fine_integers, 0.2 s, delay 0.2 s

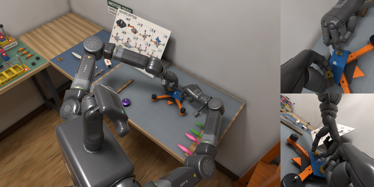R 608 129 47, 0 61 -79, -1 79 61, 0, tips 21 44 80, 17 49 125, 6 43 74, -10 40 66, -22 39 60. L 577 201 46, 0 0 -100, -96 29 0, 15, tips 17 -31 124, 23 -61 125, 6 -61 125, -10 -42 59, -22 -41 53. Base. Camera -11 -362 935, 37 54 -76, 82 -57 0
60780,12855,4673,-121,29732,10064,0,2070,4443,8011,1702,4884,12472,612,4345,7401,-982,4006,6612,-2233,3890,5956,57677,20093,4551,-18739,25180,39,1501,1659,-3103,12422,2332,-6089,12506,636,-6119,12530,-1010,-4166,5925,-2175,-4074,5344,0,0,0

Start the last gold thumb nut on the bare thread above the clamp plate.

60769,13017,3067,-91,29859,9812,0,2063,4458,8015,1597,5105,12478,570,4394,7404,-978,3997,6652,-2211,3832,5992,57911,20236,4515,-10154,29704,-86,56,1487,-3611,12311,2337,-5904,12494,646,-5934,12402,-998,-4128,5985,-2101,-4063,5385,-4,-3,-2
